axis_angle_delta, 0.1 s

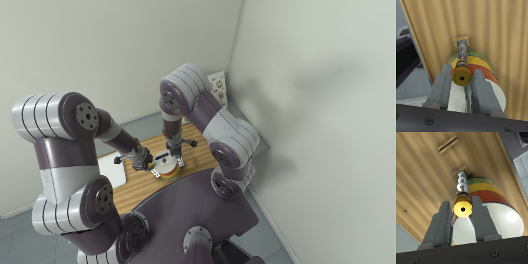R 315 -70 201, 0 1 -100, -91 41 0, 30. L 319 97 202, 0 0 -100, 91 -41 0, 30. Base. Camera 4 -31 886, 47 -24 -85, -45 -89 0

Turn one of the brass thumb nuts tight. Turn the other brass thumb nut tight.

right position: -0.1 0.0 0.0; rotation: -0.01 -0.01 1.00 27.1; gripper: 3.9
left position: 0.0 0.0 0.0; rotation: 0.00 0.00 1.00 27.0
base: 0.0 0.0 0.0
